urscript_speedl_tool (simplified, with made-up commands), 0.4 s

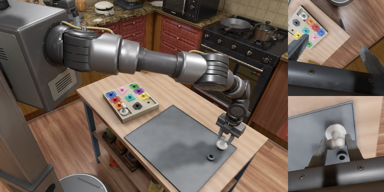R 396 753 607, 0 100 0, 67 0 -74, 39. L -325 341 859, 0 100 0, -92 0 38, 110. Base. Camera 832, 2 64 77, 100 -2 0

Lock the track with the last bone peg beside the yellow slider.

right: speedl(in_tool([-0.010, -0.109, -0.091, 0.01, -0.01, 0.02]), a=5)
right: rq_move(255)
left: speedl(in_tool([0.000, 0.000, 0.000, 0.00, 0.00, 0.00]), a=5)
left: rq_move(0)
set_base([0.000, 0.000, 0.000])
